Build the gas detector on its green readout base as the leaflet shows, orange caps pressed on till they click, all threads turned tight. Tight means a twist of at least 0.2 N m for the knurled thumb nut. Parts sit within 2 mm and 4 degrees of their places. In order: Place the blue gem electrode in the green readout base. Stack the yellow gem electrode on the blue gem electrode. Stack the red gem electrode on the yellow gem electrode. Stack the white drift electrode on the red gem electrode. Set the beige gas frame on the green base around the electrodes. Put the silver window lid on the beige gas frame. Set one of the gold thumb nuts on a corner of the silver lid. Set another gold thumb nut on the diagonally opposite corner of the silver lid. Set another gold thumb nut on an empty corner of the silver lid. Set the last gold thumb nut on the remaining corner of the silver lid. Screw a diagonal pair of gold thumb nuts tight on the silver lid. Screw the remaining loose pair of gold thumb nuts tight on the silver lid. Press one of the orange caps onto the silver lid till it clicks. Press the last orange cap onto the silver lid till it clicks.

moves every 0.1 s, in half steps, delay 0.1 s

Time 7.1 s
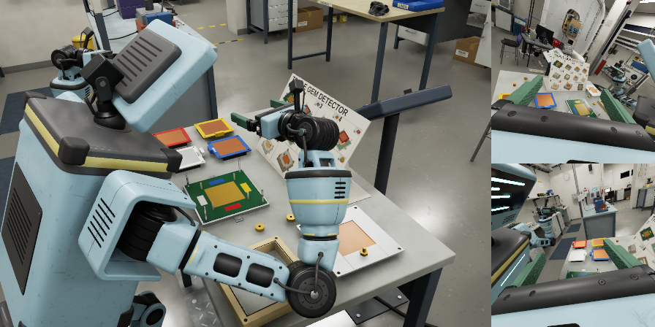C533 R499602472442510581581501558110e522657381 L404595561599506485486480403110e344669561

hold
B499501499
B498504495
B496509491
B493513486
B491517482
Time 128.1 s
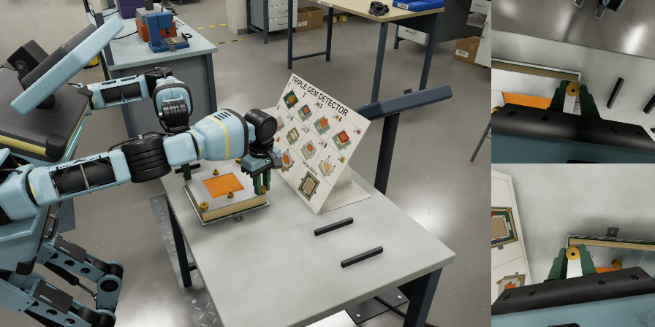C533 R504673482500600500412500453023e438615442 L447671506502600499488501599025e422623579

R502498499500610500500e498488501 L500498500503610501500e498496501
R502496499500608500500 L500498500502608499500
R502496499500610500500 L500498500502610499500
R500496500500608500500 L500498500502608499500
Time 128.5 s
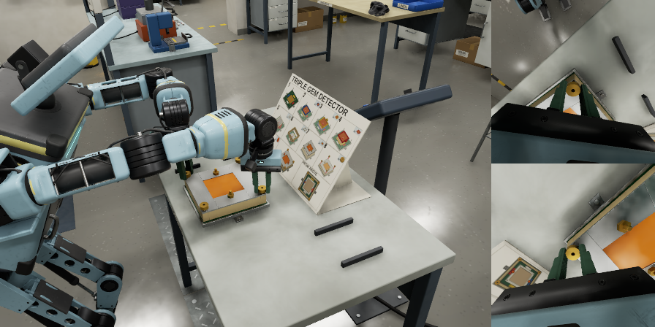C533 R504673482500600500406500534023e438614443 L447671506502600499566500575025e422623579

R500496500500584500500 L500498500502584499500
R500496500500540500500 L500498500502540499500
R500496500500510500500 L500498500502510499500
hold
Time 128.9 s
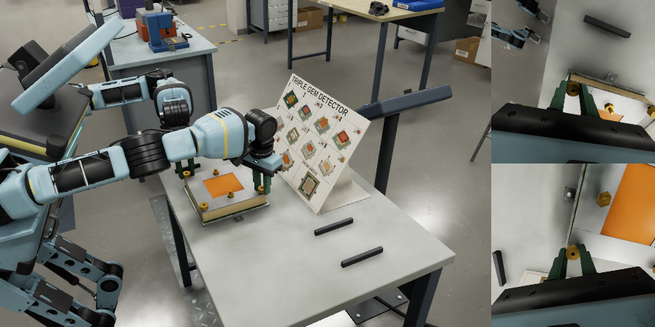C533 R504673482500600500425500566023e437613443 L447671506501600499589499545025e422623579

hold
R500496500500500500510 L500498500500500500510
L500498500500500500508
hold
hold
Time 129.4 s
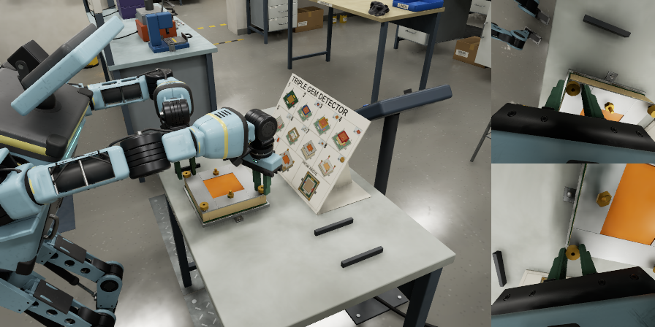C533 R504673482500600500425500567023e437613443 L447671506501600499589499545033e422623579

hold
hold
hold
hold
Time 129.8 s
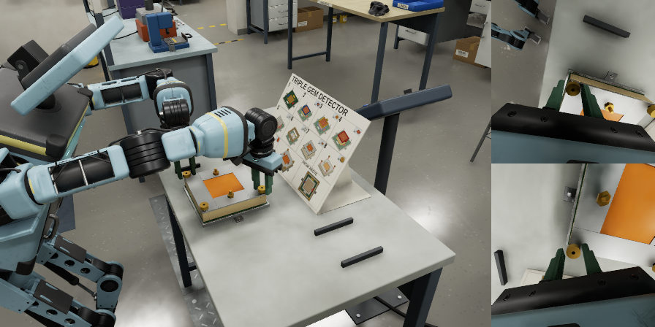C533 R504672482500600500425500567033e437613443 L447671506501600499589499545033e422623579

R500502500500474500500 L500500500500474500500
R500502500500430500500 L500500500500430500500
R500502500500402500500 L500500500500402500500e500492500
R500500500500394500500 L500500500500394500500
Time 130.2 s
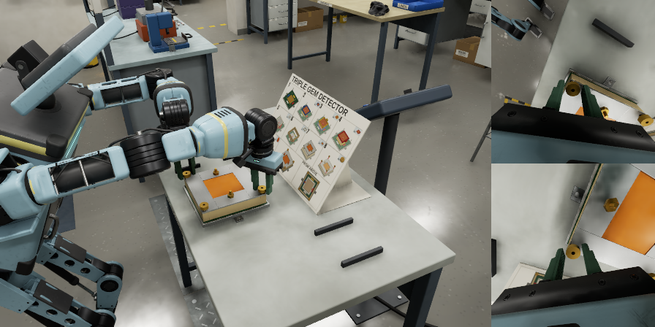C533 R504672482500600500407500537033e438614443 L447671506502600500568499573033e422623579

R500500500500392500500 L500500500497392499500
R500500500500392500500 L500500500497392499500
R500500500500390500500 L500500500500390500500
R500500500499390498500 L500500500500388500500e501492497
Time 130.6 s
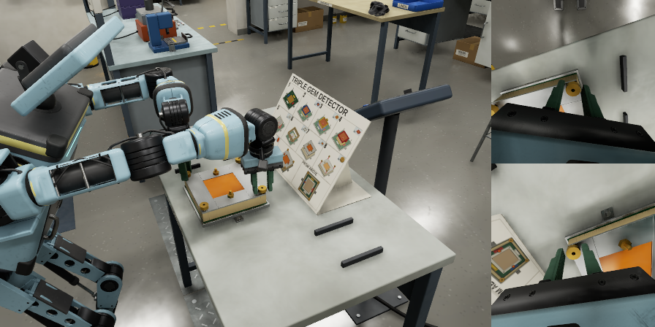C533 R504672482499600500406500467033e438615443 L447671506502600499503501600033e422622579

R499500498499390498500 L500500500498390501500
R500498500500390500500 L500500500498392501500
R500500500500392500500 L500500500499392498500
R500502500500392500500 L501500502499392498500
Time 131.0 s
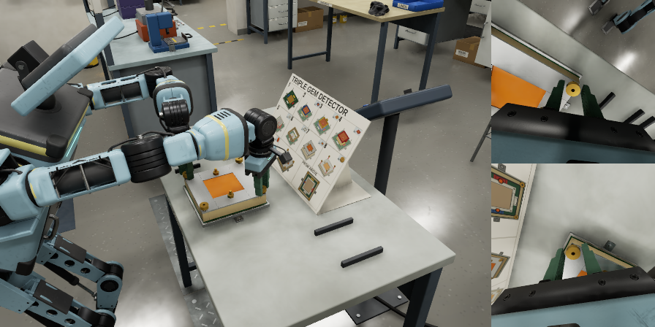C533 R504672482500600500473500404033e438615442 L447671506502600500421502561033e422621579

R502500499500392500500 L500498500498392501500e498492504
R500500500500392500500 L500500500498392501500
R500500500502390499500 L500500500500390500500
R500502500500390500500 L500502500500390500500
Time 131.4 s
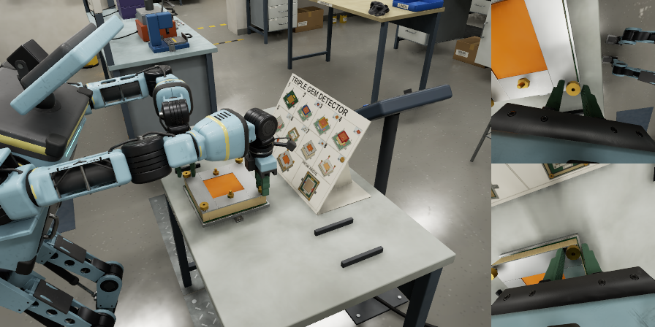C533 R504672482500600500552500415033e438616441 L447671506502600500402502483033e422620578

R500500500500390500500 L500500500499390498500
R499500503500390500500 L500500500499390498500e500494500
R500500500500392500500 L500500500498390501500
R500498500500392500500 L500500500498390501500
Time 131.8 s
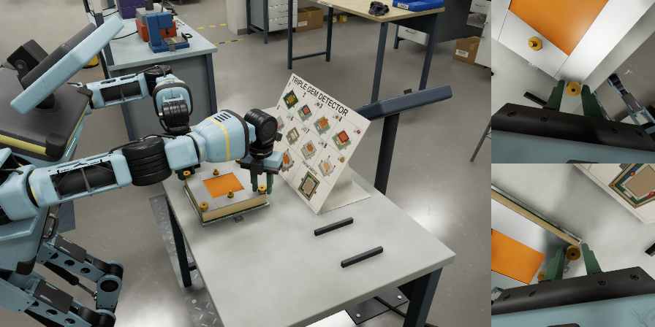C533 R504672482500600500598500482033e438617442 L447671506502600501447501415033e422620578

R502498499500390500500 L500498500500390500500e498490504
R500500500502388499500 L500500500500390500500
R500500500502390499500 L500500500499390498500
R499502498500392500500 L500500500500390500500
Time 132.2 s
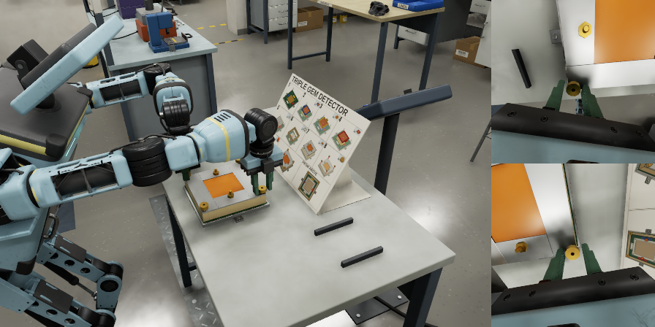C533 R504672482500600501579500561033e438617441 L447671506501600500528500404033e421618579

R500500500499390498500 L500498500498392501500
R500500500499390498500 L500500500497392499500e498490504
R500500500500392500500 L500502500500392500500
R500500500500392500500 L500500500500390500500
